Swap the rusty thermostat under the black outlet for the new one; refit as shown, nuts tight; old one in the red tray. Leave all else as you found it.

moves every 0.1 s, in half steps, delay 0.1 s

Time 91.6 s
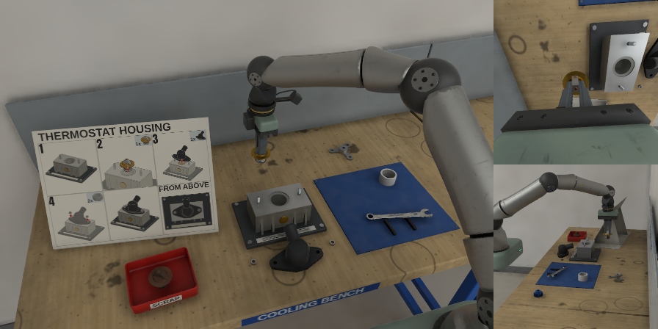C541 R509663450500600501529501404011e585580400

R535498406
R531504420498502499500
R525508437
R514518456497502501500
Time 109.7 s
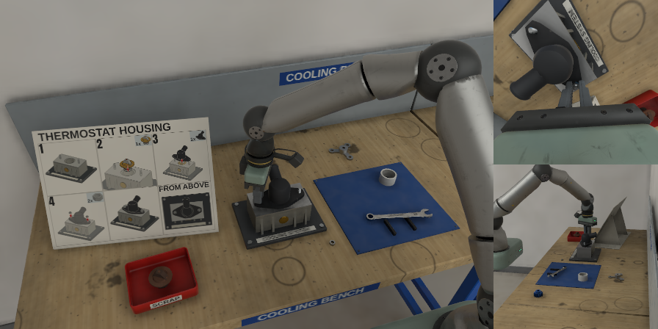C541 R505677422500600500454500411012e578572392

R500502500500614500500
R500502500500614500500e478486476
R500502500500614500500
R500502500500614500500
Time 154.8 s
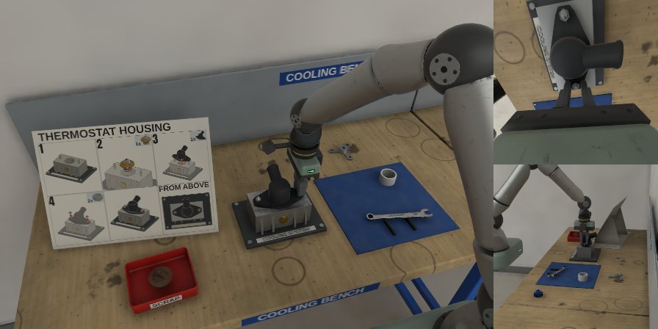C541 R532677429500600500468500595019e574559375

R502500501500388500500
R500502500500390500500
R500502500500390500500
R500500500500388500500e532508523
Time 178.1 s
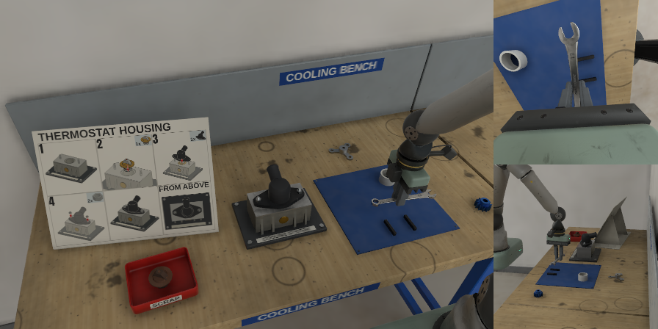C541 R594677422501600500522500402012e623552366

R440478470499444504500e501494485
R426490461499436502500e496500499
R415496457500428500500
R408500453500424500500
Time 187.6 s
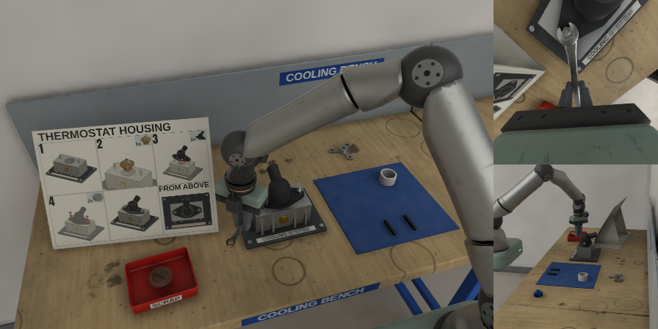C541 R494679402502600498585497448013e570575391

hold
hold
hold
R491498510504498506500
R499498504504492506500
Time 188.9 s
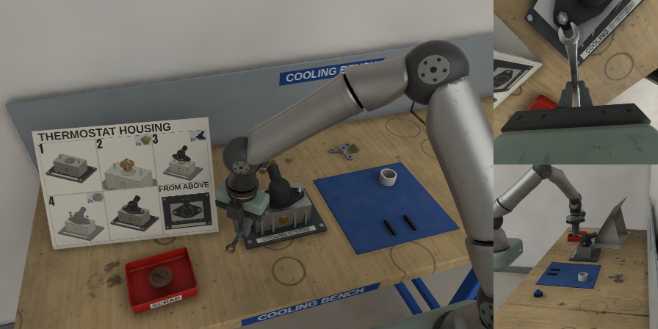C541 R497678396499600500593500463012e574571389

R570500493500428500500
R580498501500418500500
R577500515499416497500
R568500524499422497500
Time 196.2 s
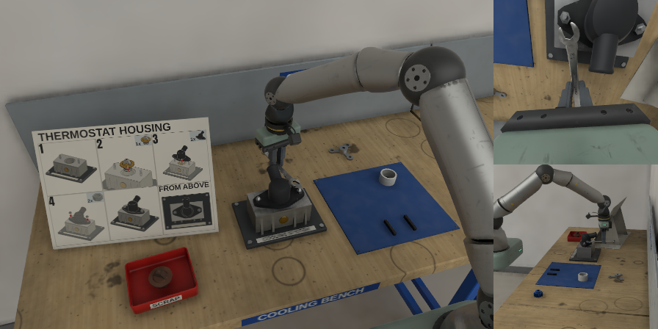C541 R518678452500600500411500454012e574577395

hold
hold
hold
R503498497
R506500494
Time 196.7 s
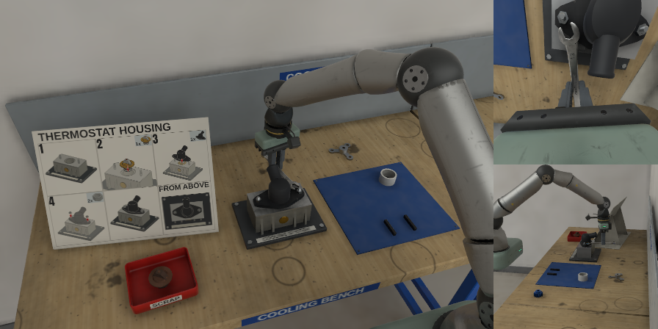C541 R518678452500600500411500454012e575577395

R508500490
R510500489
R513502485
R510500489500502500500
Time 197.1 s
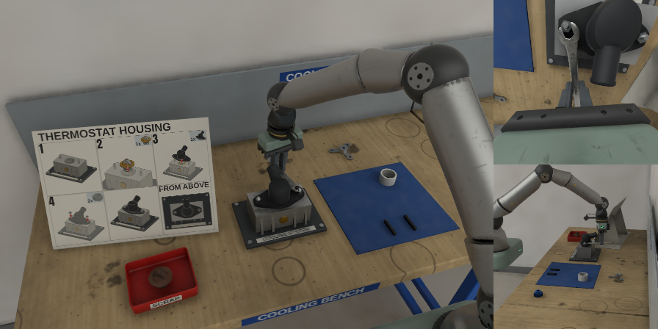C541 R520679450500600501411500454012e576575394

R507500492
hold
R501500498
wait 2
R504500499498506499500
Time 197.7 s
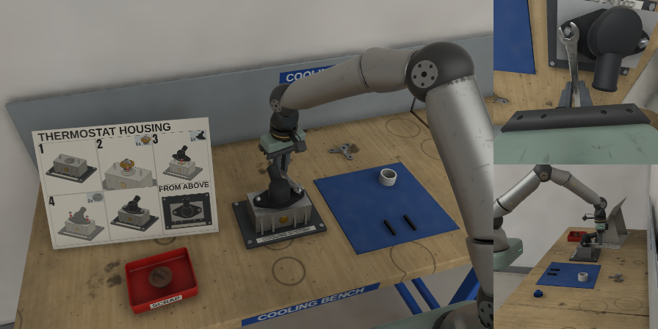C541 R521679449500600501411500454012e576574393

R511500504498514499500
R519500506500524500500
R527500509500534500500
R537500508498544499500
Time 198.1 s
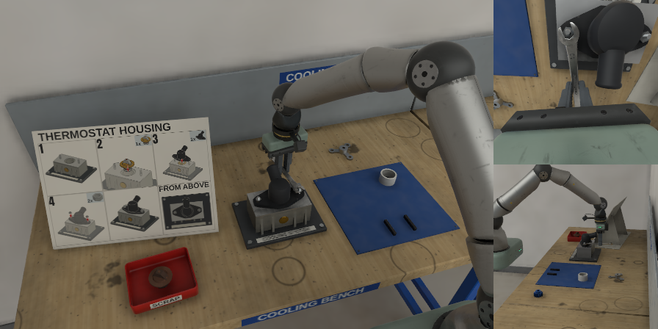C541 R524679450500600501406500466012e577573392

R546500507499552497500
R549500504501556498500
R551500498499558497500
R551500492499558497500
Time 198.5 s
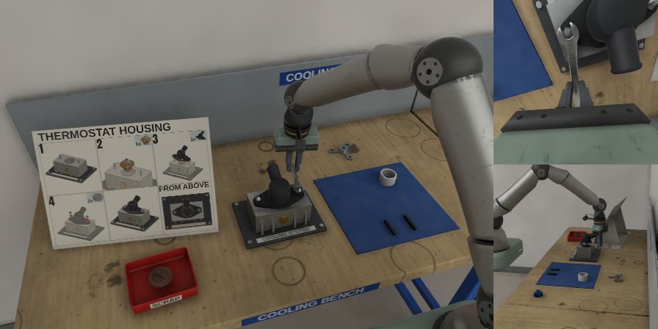C541 R532679452499600501400499505012e579570390

R551500487499558497500
R551500481497556497500
R548500476496556499500
R546500469496558499500
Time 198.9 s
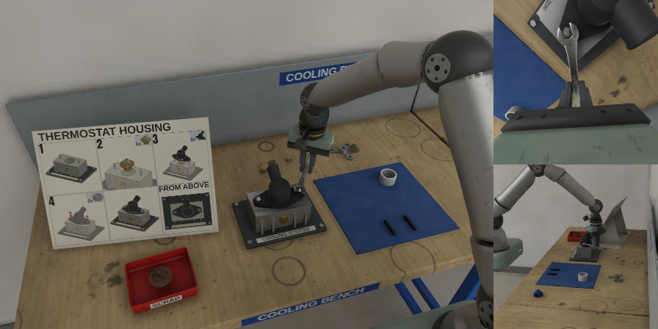C541 R541679450499600501411499545012e580565385

R545500464497558497500
R541500459497558497500
R536500455494558498500e506480475
R531500449494558498500
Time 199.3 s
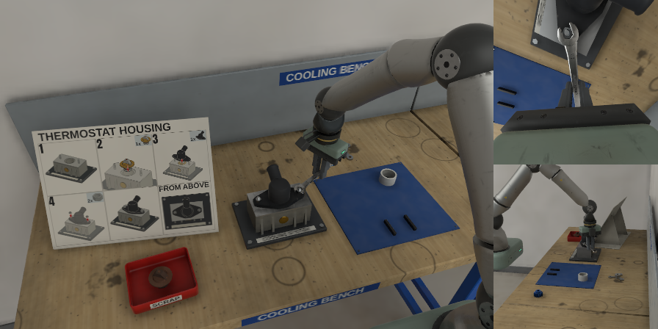C541 R549678444500600502438498579013e580561380

R526500446494558498500
R521500442494558498500
R516502440494558500500
R510502438494558500500
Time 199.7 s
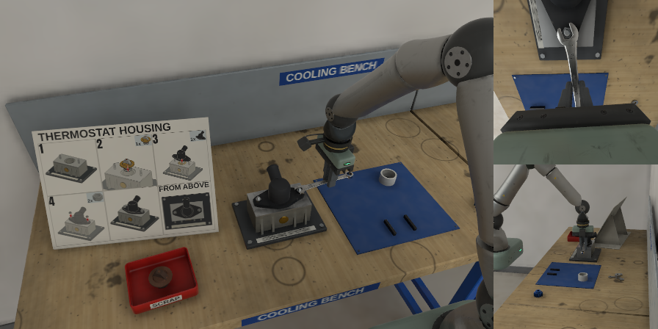C541 R554678436500600503476497597013e579556373

R502500435492558499500
R496500436492558499500
R488502433493558502500
R481502435493558502500
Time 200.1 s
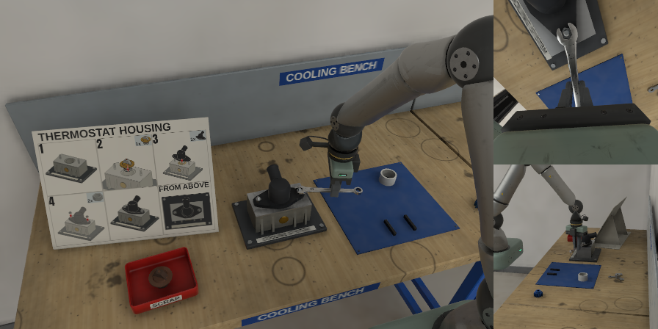C541 R554678426501600503518497598013e577553366

R474502437493558502500
R468502439493558502500
R461500441493558502500
R460500449493550502500
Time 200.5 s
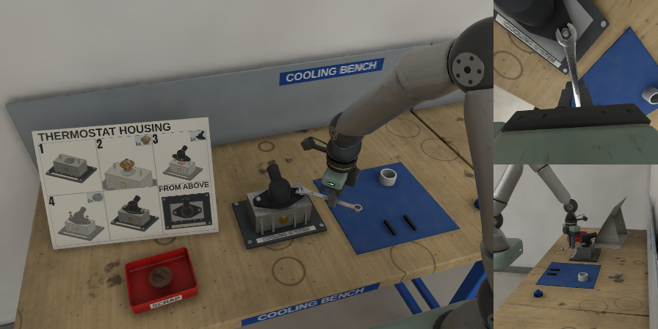C541 R551678418501600502558497582013e573552360

R461502458494538504500
R466502468494522504500
R474502477494510504500
R475502475494504504500
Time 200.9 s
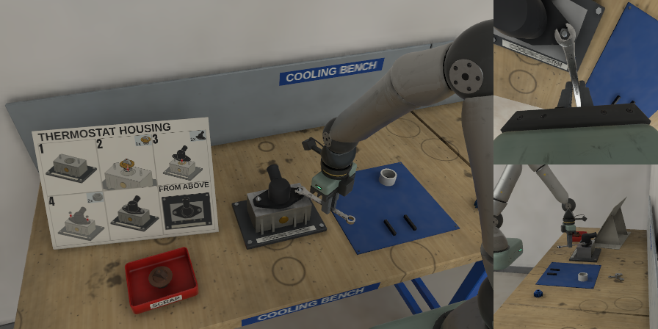C541 R549678414502600502574497567014e571552358

hold
R474500477
R480500483494496504500
R489500490494488504500
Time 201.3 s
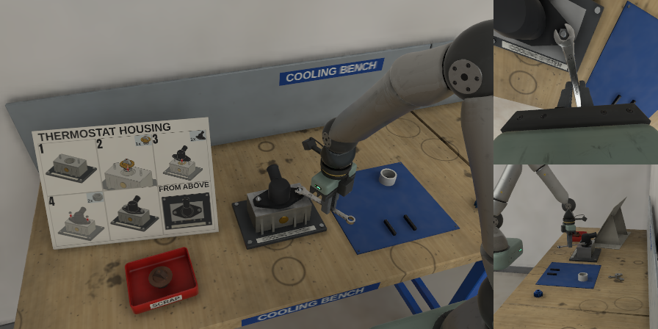C541 R549678414502600502573497568014e571552358

R496500499494484504500
R503500505497484503500
R509500505497488501500
R513500498
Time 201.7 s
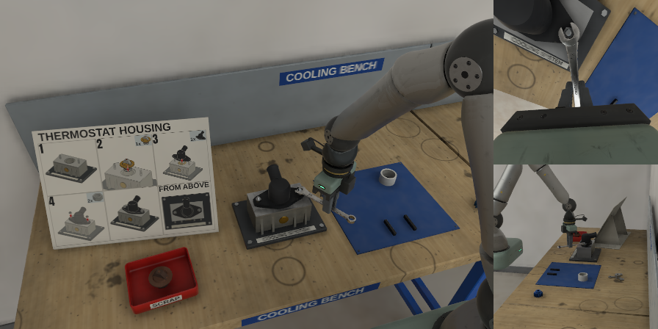C541 R549678415500600500566500575012e573552359

R521500492500498500500
R524496491
R516484495
R509474497500498500500
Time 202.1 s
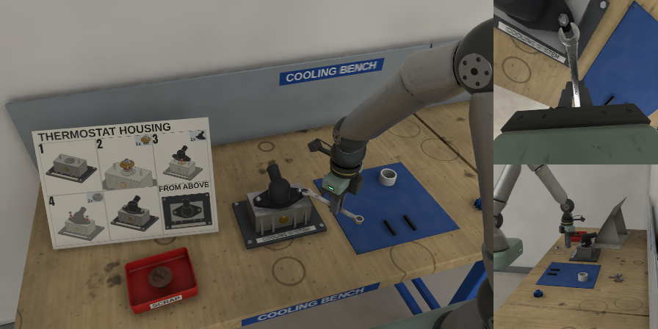C541 R554678413500600499565500576012e575551359

R511476499500484500500
R516484503500468500500
R529492507500444500500
R539498511500424500500
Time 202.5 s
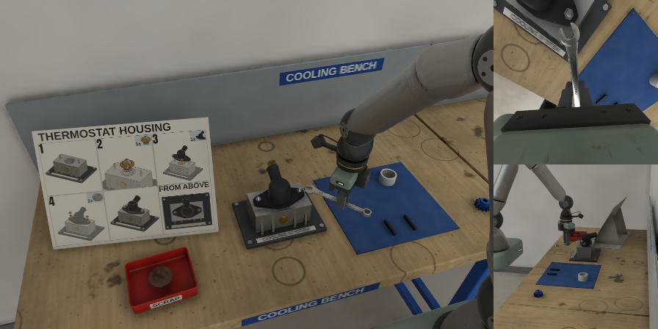C541 R558673414501600499543500590012e580549356

R546500513500410500500
R549500512500402500500
R551500512500400500500
R551500512500398500500
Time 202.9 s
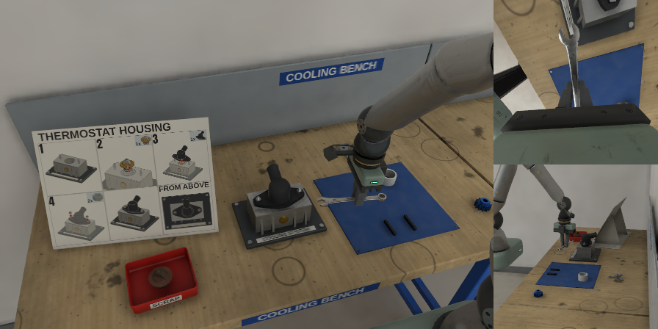C541 R569673417501600500473500596012e587548358

R548500514500398500500
R549498512500400500500
R551498512500400500500e539498509
R551500512500398500500
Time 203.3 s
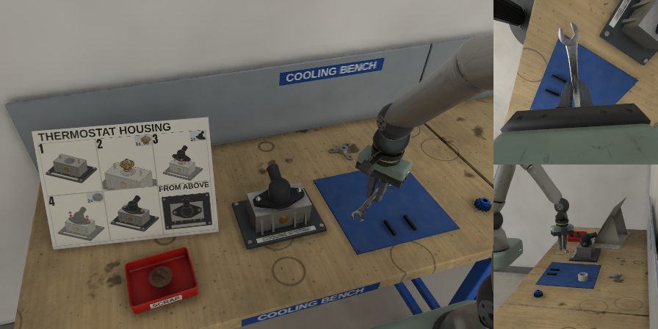C541 R578673419501600500418500557012e592548360

R544506512501398498500
R537512510501398498500
R532520506499398497500
R528526505497400495500
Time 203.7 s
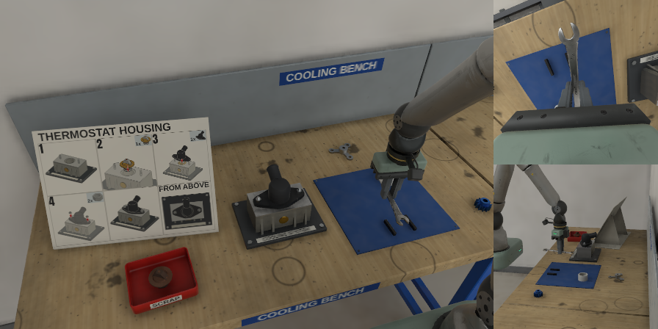C541 R589676421501600500404501473012e601549363

R522530505498400493500
R520532504497398495500
R520532504495398496500
R520532504496402494500
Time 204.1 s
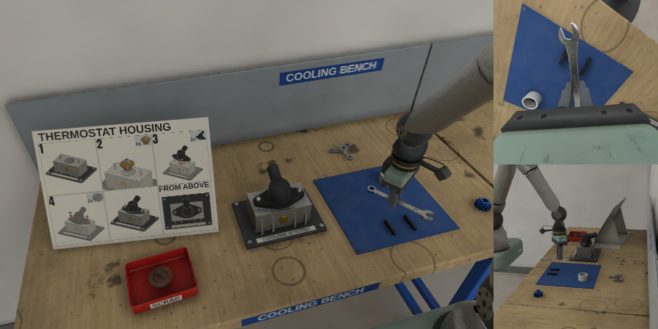C541 R593683422504600500450502413012e606552370

R517534506496416494500
R511536504497434497500
R508544503498462499500
R504550499498486499500
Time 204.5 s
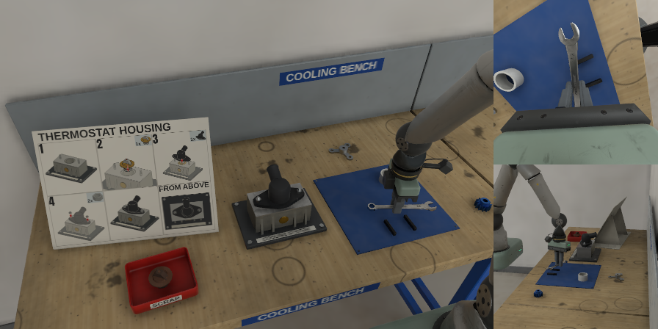C541 R596692423507600500498500400012e609557378

R501540498
R498522499
R500508500
hold
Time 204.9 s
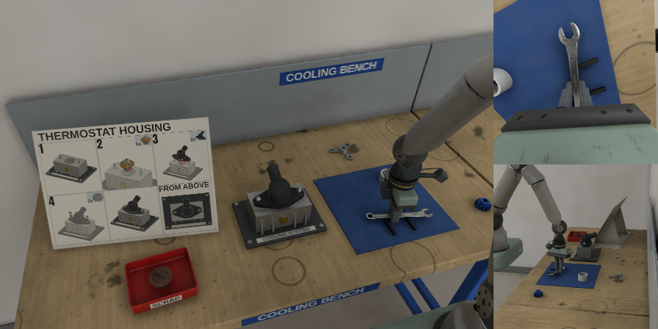C541 R596698423507600500499500400012e608560382

R500500500
hold
R500500500500498500512
hold
hold
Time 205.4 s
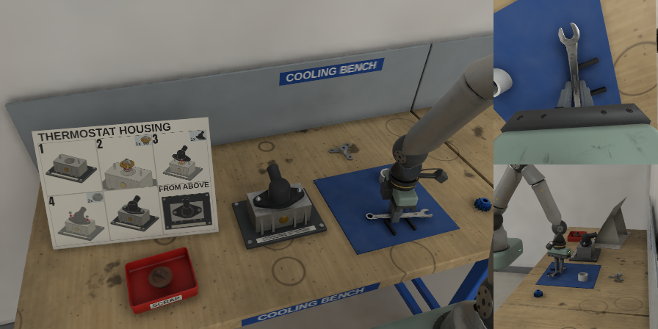C541 R596698423507600500500500400024e608560382

hold
R500498500
R500488500
R501472498
R502448494
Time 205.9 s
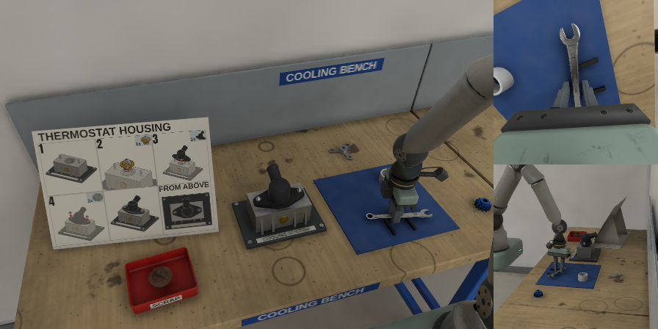C541 R596695423507600500500500400024e609558380

R499428489501500503512
R501418471501502504500
R502416454500500506511
R501420446499500508500
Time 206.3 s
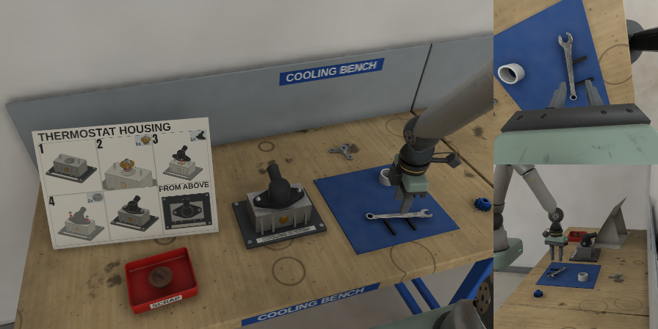C541 R596677417504600501500501400046e610548362

R502430448497500508504
R502450463498500506500
R499470479
R499488491499500502500
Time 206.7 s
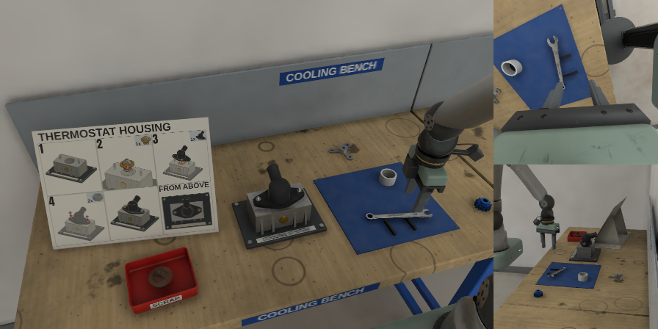C541 R597666409500600501500501400050e606543345

hold
hold
R500500500
hold
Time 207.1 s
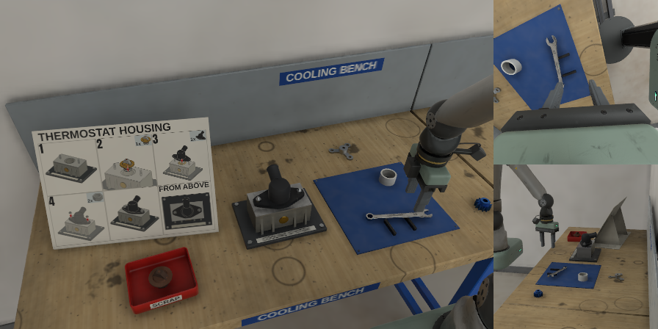C541 R596665408499600500500500400050e606543344

hold
hold
hold
hold
